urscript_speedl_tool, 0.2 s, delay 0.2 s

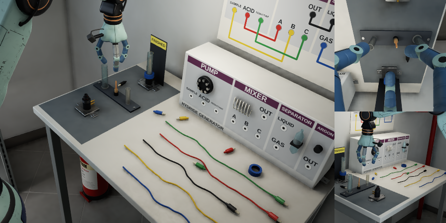R -139 610 1058, 0 100 -1, -28 1 96, 57, tips 0 -43 147, 29 17 147, -29 17 147. Base. Camera 1641, 5 61 79, 100 -8 0

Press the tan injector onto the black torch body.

speedl(in_tool([-0.008, 0.016, 0.018, -0.01, -0.01, 0.05]), a=5)
rq_move(199)
set_thumb([0.000, 0.038, 0.000])
set_index([0.000, 0.003, 0.001])
set_middle([0.000, 0.003, 0.001])
set_base([0.000, 0.000, 0.00])
